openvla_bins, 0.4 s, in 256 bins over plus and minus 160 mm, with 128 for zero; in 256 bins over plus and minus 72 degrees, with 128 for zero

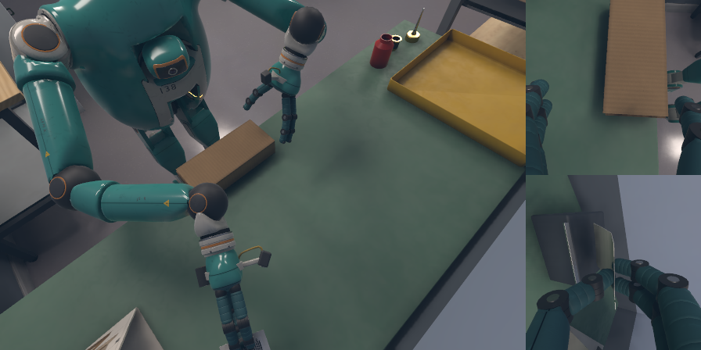R -34 272 495, 27 95 -16, 7 -18 -98, 0, tips 0 -7 144, 12 7 146, -12 6 147. L 9 -138 768, -36 76 54, -66 -62 43, 126, tips 0 75 145, 12 -74 147, -12 -74 147. Base. Camera 716, -6 -52 -85

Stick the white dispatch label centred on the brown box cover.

115 71 155 127 104 102 1 128 128 128 128 128 128 128 128 128 128 128 128 128 128 128 255 128 128 128 128 128 128 128 128 128 128 128 128
